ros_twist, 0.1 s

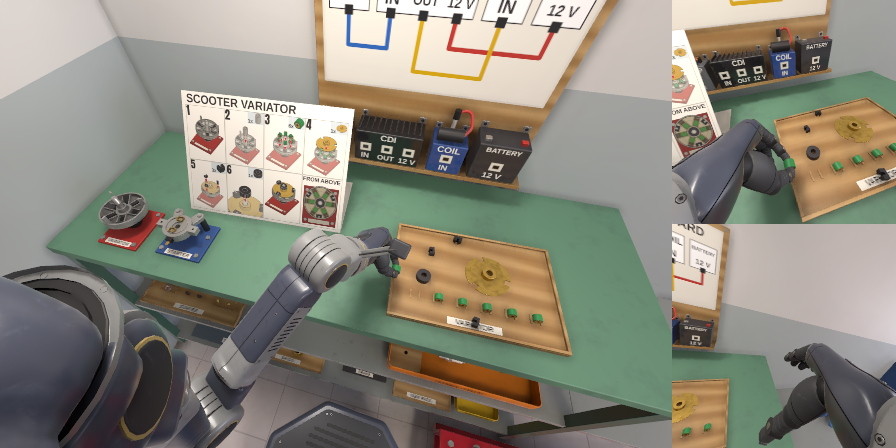R 339 -410 1130, 46 15 -87, 81 -46 36, 96, tips 15 -12 123, 21 106 124, 4 106 125, -13 107 122, -28 104 102. L 430 6 898, 6 -51 -86, -99 -12 0, 1, tips 15 -35 124, 16 -58 125, 7 -44 68, -10 -40 60, -21 -40 55. Base. Head 18 52. Camera 104 22 1423, 59 19 -78, 31 -95 0

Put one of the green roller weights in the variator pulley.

right_twist: {linear: {x: 0.000, y: 0.000, z: 0.000}, angular: {x: 0.00, y: 0.00, z: 0.00}}
right_gripper: {position: 0.096}
right_thumb: {thumb_x: 0.000, thumb_y: 0.000, thumb_z: 0.000}
right_index: {index_x: 0.000, index_y: 0.000, index_z: 0.000}
right_middle: {middle_x: 0.000, middle_y: 0.000, middle_z: 0.000}
right_ring: {ring_x: 0.000, ring_y: 0.000, ring_z: 0.000}
right_little: {little_x: 0.000, little_y: 0.000, little_z: 0.000}
left_twist: {linear: {x: -0.010, y: 0.217, z: 0.095}, angular: {x: 0.23, y: 0.02, z: 0.00}}
left_gripper: {position: 0.000}
left_thumb: {thumb_x: 0.000, thumb_y: 0.000, thumb_z: 0.000}
left_index: {index_x: 0.000, index_y: 0.000, index_z: 0.000}
left_middle: {middle_x: 0.000, middle_y: -0.001, middle_z: -0.018}
left_ring: {ring_x: 0.001, ring_y: -0.009, ring_z: -0.014}
left_little: {little_x: -0.002, little_y: -0.010, little_z: -0.019}
cmd_vel: {linear: {x: 0.000, y: 0.000}, angular: {z: 0.00}}
head: {pan: 0.00, tilt: 0.00}
